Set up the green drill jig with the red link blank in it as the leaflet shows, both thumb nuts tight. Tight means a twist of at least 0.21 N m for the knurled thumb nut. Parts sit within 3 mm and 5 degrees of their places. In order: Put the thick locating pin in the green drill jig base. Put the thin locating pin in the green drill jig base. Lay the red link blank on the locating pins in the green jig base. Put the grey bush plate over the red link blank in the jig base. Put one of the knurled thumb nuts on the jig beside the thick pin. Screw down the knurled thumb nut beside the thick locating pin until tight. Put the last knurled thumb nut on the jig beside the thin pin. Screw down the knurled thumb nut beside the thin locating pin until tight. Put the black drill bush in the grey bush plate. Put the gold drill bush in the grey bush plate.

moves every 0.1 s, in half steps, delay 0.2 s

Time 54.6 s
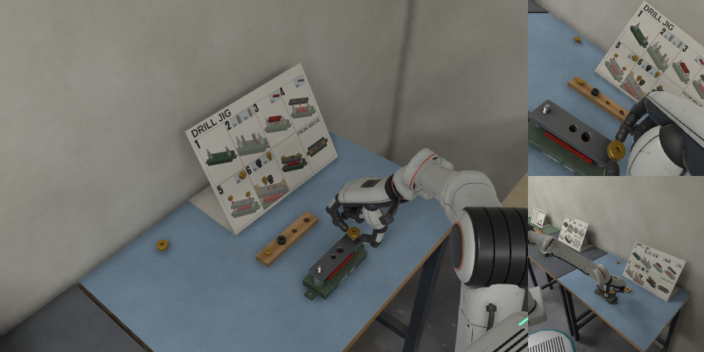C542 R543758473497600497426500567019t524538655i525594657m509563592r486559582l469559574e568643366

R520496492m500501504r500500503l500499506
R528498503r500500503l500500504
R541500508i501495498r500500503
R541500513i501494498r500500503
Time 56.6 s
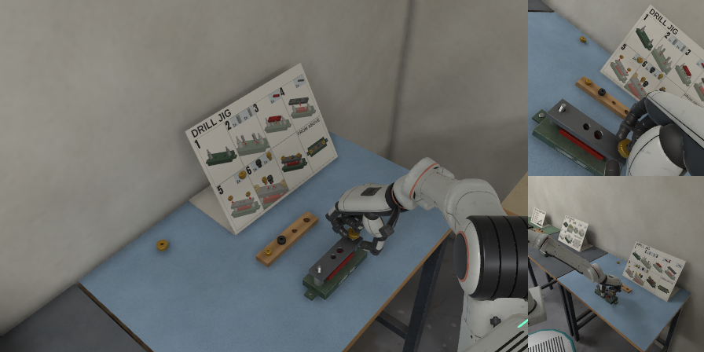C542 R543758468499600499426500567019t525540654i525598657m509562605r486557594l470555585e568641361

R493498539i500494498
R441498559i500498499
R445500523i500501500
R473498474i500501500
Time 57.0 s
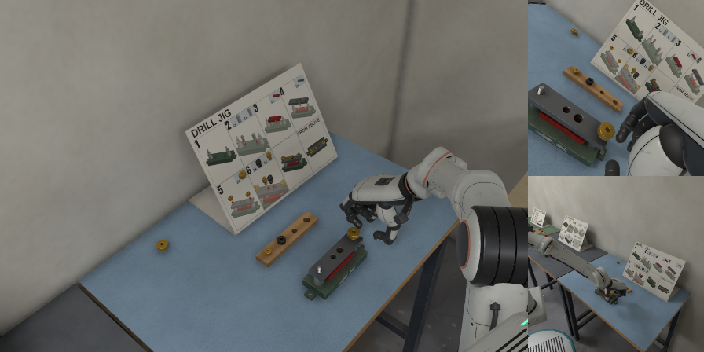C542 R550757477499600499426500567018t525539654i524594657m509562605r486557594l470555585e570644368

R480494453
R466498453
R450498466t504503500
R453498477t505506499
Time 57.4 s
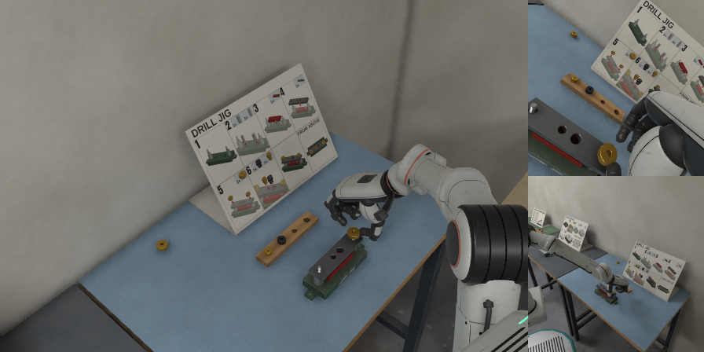C542 R542758476500600499426501567021t521536655i524594656m509562605r486557594l470555585e567644367

R507498458t503507499
R560500439t501503499
R556498471t499500500
R528500520t498499500
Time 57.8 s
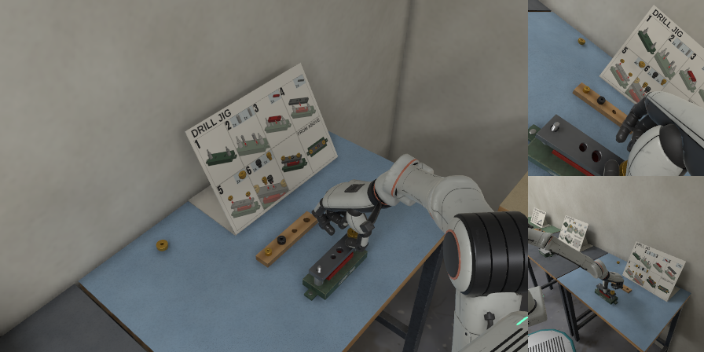C542 R537758468501600499426501567017t526539655i524595656m509562605r486557594l470555585e566641361

R521502545
R536498547t499499500
R555498534
R548500521i500493499
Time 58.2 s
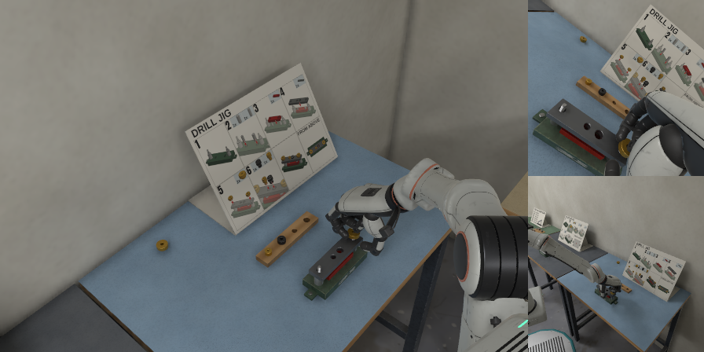C542 R543758468499600499426500567019t524539654i525598657m509562605r486557594l470555585e568641361

R493500539i500493499
R441500559i500498500
R444500524i500501500
R475498475i500501500
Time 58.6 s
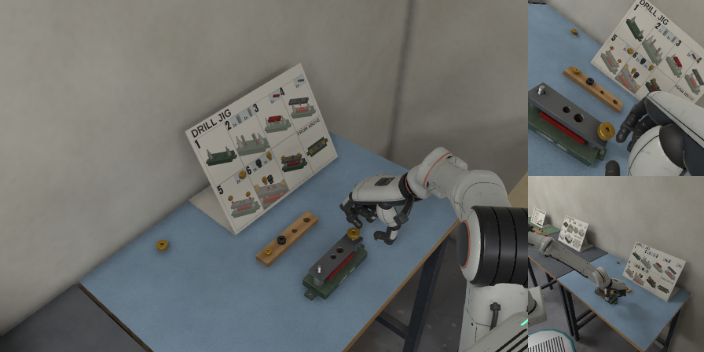C542 R550758476499600499426500567018t524538654i524594657m509562605r486557594l470555585e570644368

R480494453
R466496453
R452498467t505503500
R453500477t506507499
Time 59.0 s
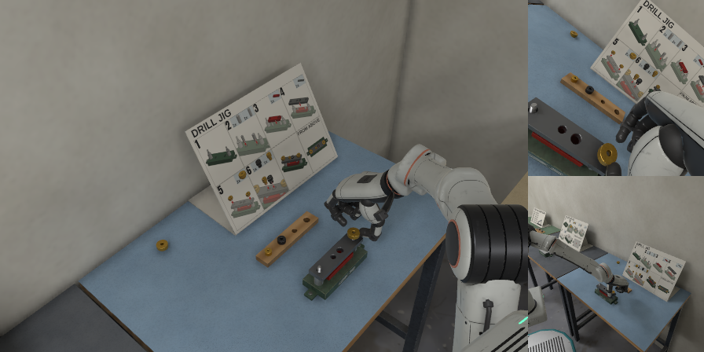C542 R542758476500600499426501567021t520536655i524594657m509562605r486557594l470555585e567644367

R507500458t503508498
R559498436t501503499
R559496470t499499500
R527498521
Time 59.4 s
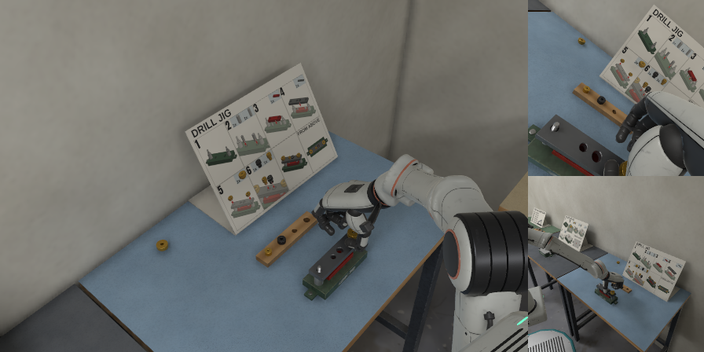C542 R536758468501600499426501567017t526540655i524594657m509562605r486557594l470555585e566641361

R521502545
R536500547
R556500535t499500500
R549502519i500493498
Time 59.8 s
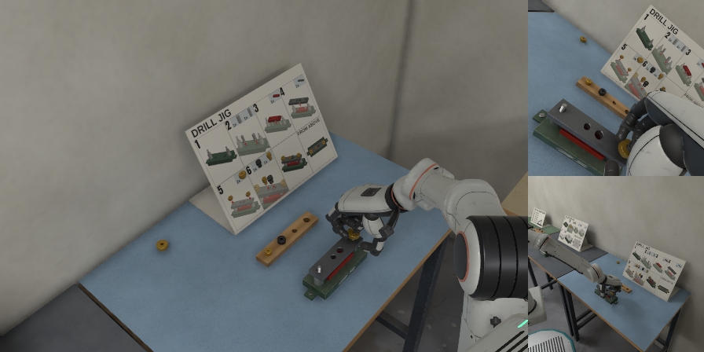C542 R543758468499600499426500567019t525539655i525597657m509562605r486557594l470555585e568641361

R493498539i500494498
R441498559i500499499
R444500524
R472498476i500501500
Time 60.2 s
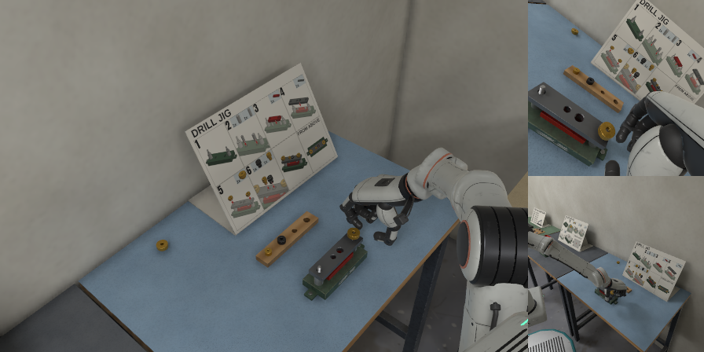C542 R550758476499600499426500567018t524539655i524594656m509562605r486557594l470555585e570644368

R480494453
R467498455
R452498467t505503499
R454498475t506507498
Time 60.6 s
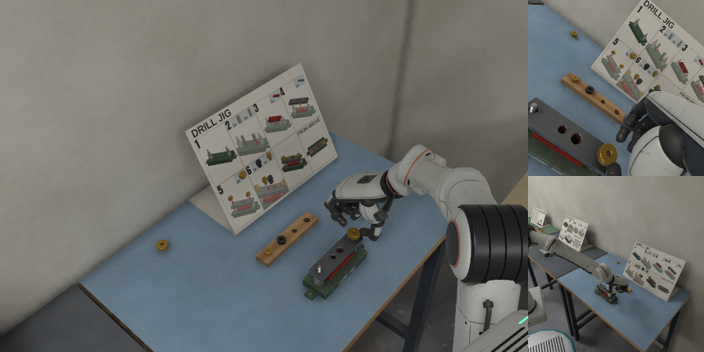C542 R542758476500600499426501567021t520536655i524594656m509562605r486557594l470555585e567644367

R507498458t504508498
R558500438t501503499
R556498471t499500500
R527498521t498498501
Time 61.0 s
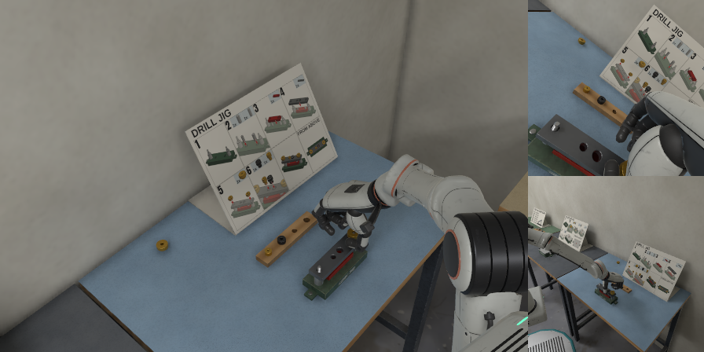C542 R536758468501600499426501567017t526540654i524595656m509562605r486557594l470555585e566641361

R521502545
R536500547i499500501
R555500534
R556500514i500493499
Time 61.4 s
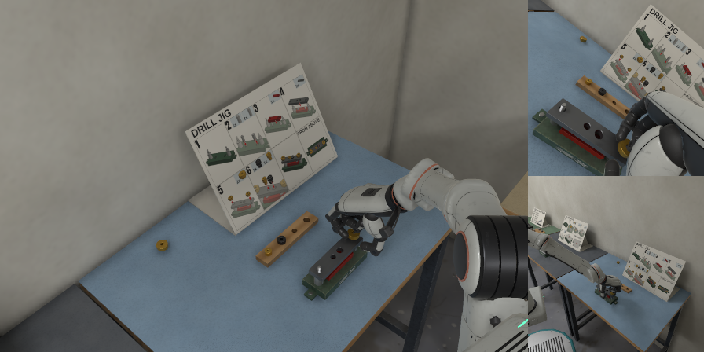C542 R543758468499600499426500567019t525539655i525598657m509562605r486557594l470555585e568641361

R533498502i501494499
Ri500498500
Ri500500499
Ri500501500
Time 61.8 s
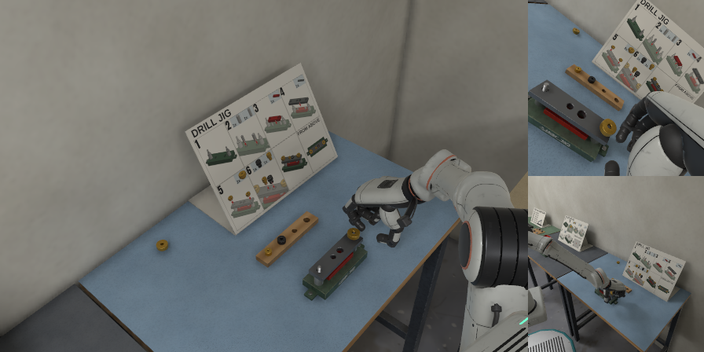C542 R554758473499600499426500567018t524538655i524594657m509562605r486557594l470555585e571643365

hold
hold
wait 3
R459498535
R426498562
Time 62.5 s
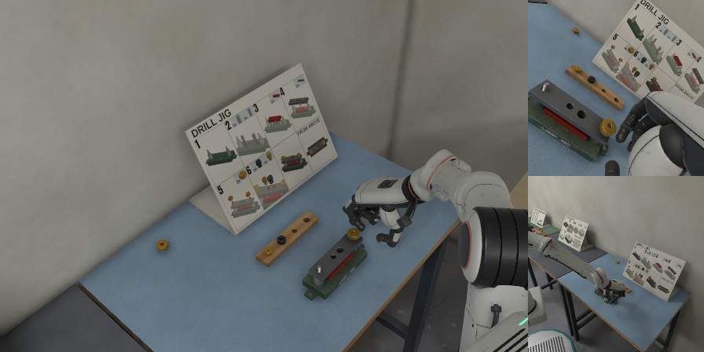C542 R553758473500600499426500567018t524539655i524594657m509562605r486557594l470555585e571643365

R439502529
R475500475
R480494453
R466496453
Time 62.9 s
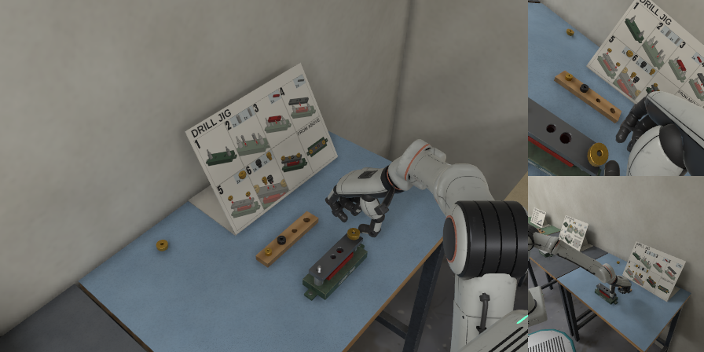C542 R543759481501600498426502567018t524538655i524594657m509562605r486557594l470555585e568646371

R450498466t505504499
R451498476t505508498
R507498458t503509498
R561500437t501503499
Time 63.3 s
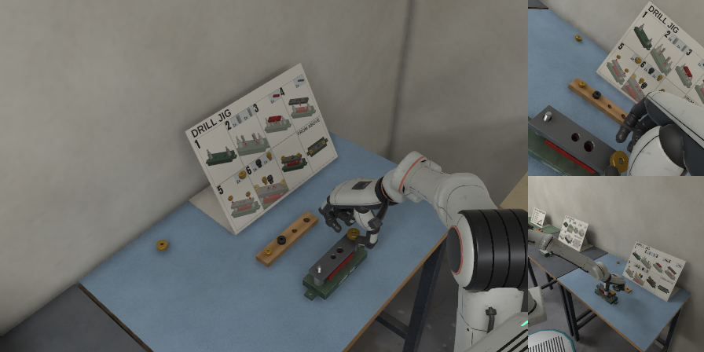C542 R537758472500600499426500567024t523533656i524594657m509562605r486557594l470555585e566643364

R558498472t499499500
R527498521
R519502544
R535500544
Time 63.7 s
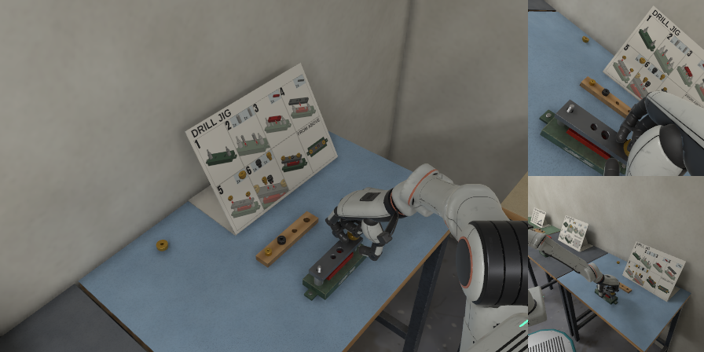C542 R543758464500600500426499568016t525540654i524594657m509562605r486557594l470555585e567640357

R554500531i499497499
R548500521i500493498
R494498540
R441498559i500498499
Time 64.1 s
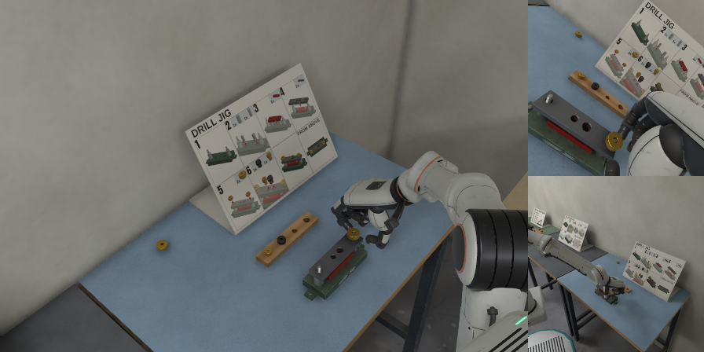C542 R549758473500600499426501567020t524539654i523599658m509562605r486557594l470555585e569643365

R445500523i500501500
R473498474i500501500
R480496453
R465498454t503500500
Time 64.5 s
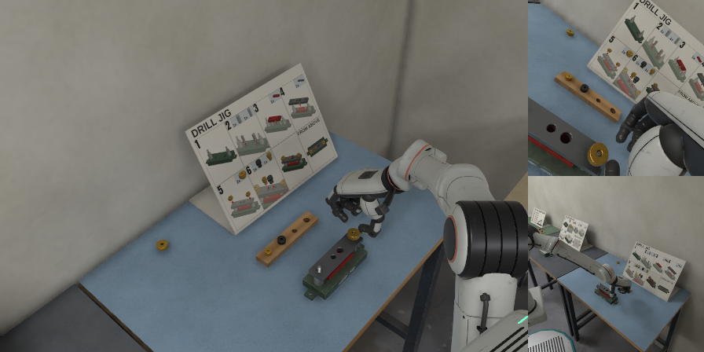C542 R543759480500600498426502567017t524539654i524594656m509562605r486557594l470555585e568646371

R452498467t506504499
R452498475
R507498458t503508498
R558500438t500503499
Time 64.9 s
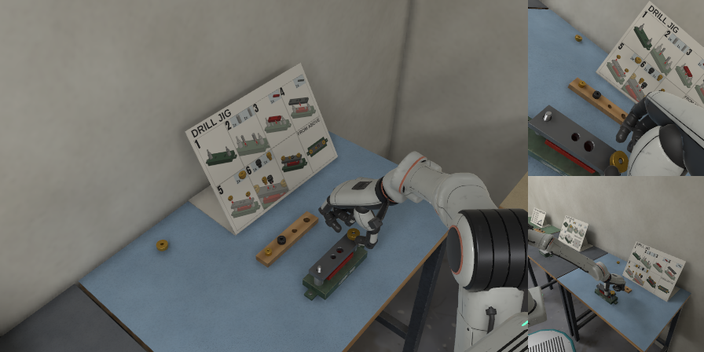C542 R537758472500600499426500567024t523533656i524594656m509562605r486557594l470555585e566643364

R549496472t499500500
R509498521
R504502539
R521502529
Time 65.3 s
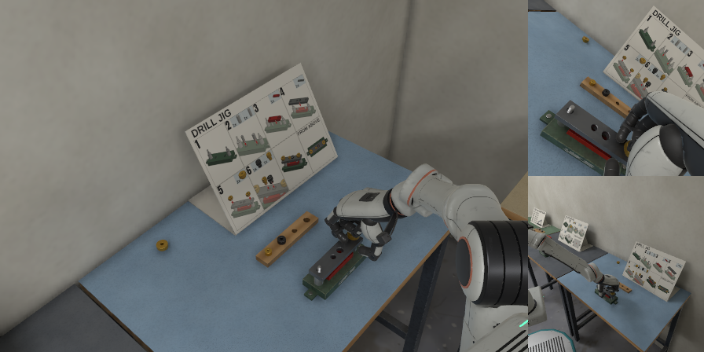C542 R542758464499600500426499568017t525540654i524595656m509562605r486557594l470555585e567640357

R534498521t499499500
R539498516
R544498510i500495499
R539500512
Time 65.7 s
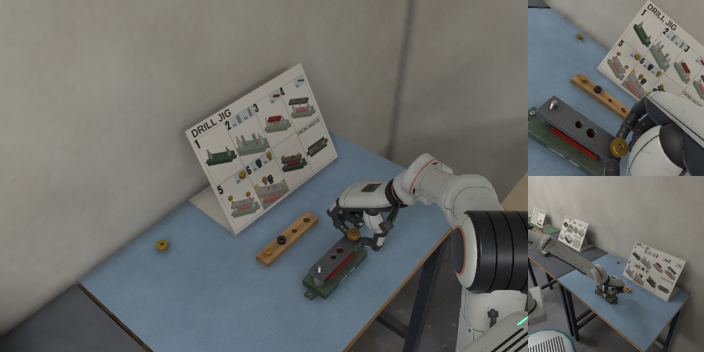C542 R545758471500600499426501567019t525539654i524598657m509562605r486557594l470555585e568642364

R487498536i501495499
R439498558i500499500
R444500524i500501500
R474498477
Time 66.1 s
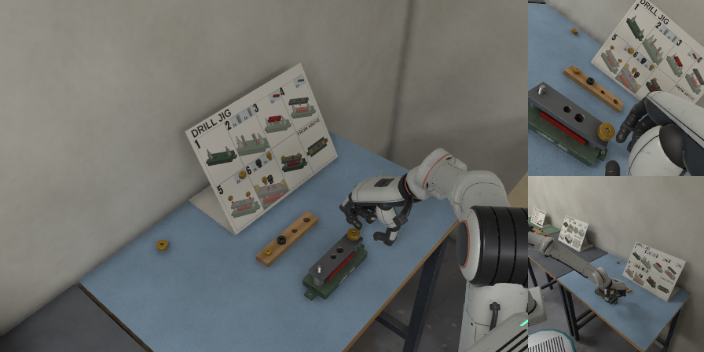C542 R550758476499600499426500568018t524538654i524594656m509562605r486557594l470555585e570644368

R490494456
R488496459
R494500469t505502500
R507500483
